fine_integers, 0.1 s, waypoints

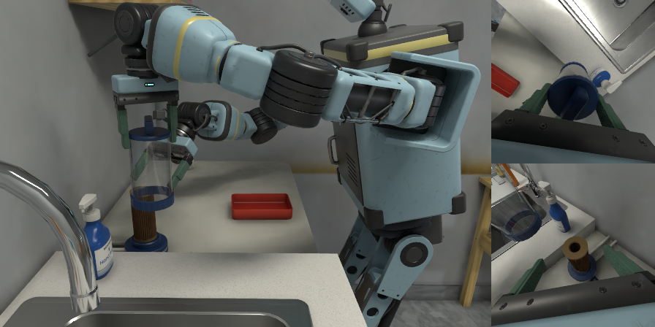R 579 164 1034, 41 68 -61, 85 -52 -1, 110. L 544 309 1174, 1 -1 -100, 87 50 0, 80. Base. Camera 366 1025 1369, -1 -95 -32, -100 1 1
57879,16376,103397,-21735,-12071,-10519,11000,54445,30943,117425,15654,27135,-81,8039,0,0,0

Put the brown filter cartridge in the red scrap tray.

58886,17369,101397,-21729,-12079,-10541,10200,54398,31024,117525,15581,27209,-139,7070,-3,18,4
